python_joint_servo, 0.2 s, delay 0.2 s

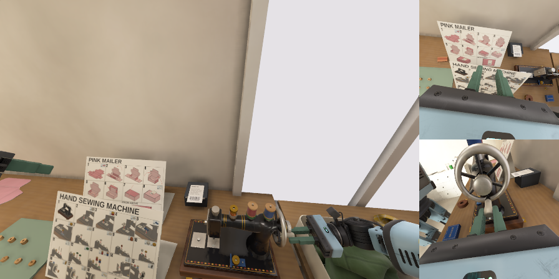R joints 80 66 -110 86 -1 60 -126, 402 -277 946, 7 97 -24, 100 -7 -1, 17. L joints 54 109 -22 128 -77 59 19, 374 413 1255, 67 -15 -73, -23 -97 0, 30. Torso joints 510. Base. Camera 115 1 1465, 89 2 -45, 2 -100 0
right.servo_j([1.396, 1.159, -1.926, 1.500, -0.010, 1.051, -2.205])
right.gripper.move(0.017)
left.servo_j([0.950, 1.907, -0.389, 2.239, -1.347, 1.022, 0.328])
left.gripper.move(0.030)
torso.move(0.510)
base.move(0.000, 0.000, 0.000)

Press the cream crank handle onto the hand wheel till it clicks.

right.servo_j([1.387, 1.137, -1.914, 1.536, -0.010, 0.993, -2.199])
right.gripper.move(0.009)
left.servo_j([0.955, 1.909, -0.401, 2.234, -1.343, 1.018, 0.319])
base.move(0.000, 0.000, -0.001)
